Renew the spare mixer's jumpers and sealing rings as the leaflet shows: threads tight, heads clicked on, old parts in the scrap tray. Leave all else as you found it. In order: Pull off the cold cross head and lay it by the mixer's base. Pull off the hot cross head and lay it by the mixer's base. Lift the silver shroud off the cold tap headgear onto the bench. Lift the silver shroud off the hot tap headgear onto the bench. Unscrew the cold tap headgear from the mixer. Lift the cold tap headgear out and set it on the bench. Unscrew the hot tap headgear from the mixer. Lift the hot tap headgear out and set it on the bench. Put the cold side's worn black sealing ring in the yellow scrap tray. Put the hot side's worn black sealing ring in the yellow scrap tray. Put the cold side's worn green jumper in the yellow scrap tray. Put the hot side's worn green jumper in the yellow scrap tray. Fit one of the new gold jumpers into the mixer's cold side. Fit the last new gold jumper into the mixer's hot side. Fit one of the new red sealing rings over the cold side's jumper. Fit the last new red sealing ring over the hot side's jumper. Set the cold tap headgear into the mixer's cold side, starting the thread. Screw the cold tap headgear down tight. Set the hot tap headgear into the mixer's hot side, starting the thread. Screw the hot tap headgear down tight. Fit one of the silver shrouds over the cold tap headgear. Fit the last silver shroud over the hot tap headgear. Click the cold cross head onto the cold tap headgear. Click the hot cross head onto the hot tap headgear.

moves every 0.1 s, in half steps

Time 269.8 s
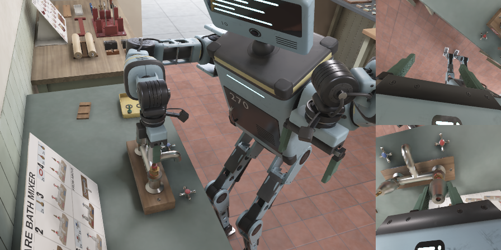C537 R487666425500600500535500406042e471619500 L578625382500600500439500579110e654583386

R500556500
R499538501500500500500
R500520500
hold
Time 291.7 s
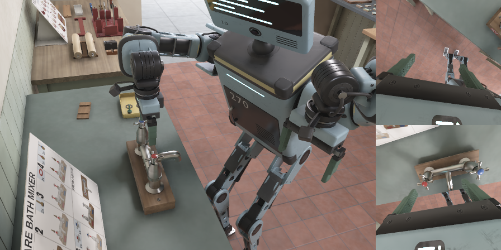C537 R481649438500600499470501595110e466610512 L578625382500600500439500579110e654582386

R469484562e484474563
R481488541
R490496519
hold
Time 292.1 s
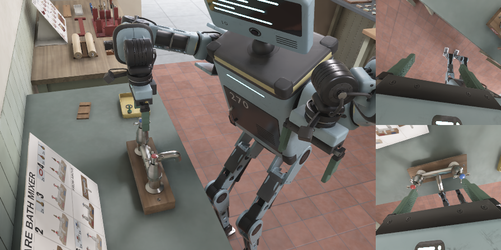C537 R476646448500600500470500595110e464607522 L578625382500600500439500579110e654582386

hold
hold
hold
hold
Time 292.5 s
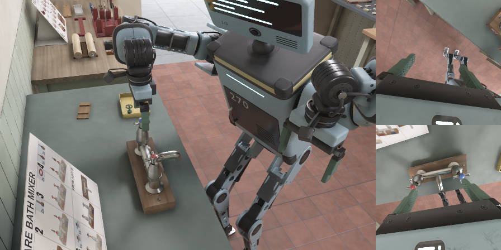C537 R476646447500600500470500595110e464607522 L578625382500600500439500579110e654582386

hold
hold
hold
hold
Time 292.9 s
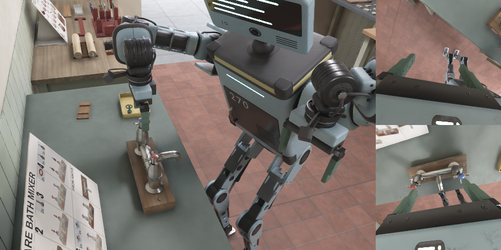C537 R476647447500600500470500595110e464607522 L578625382500600500439500579110e654582386

hold
hold
hold
hold
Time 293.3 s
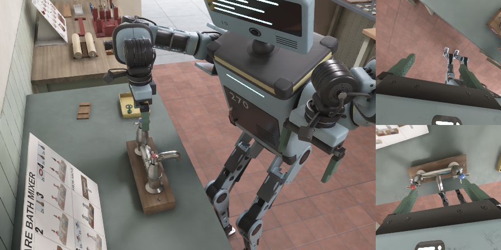C537 R476647447500600500470500595110e464607522 L578625382500600500439500579110e654582386

done
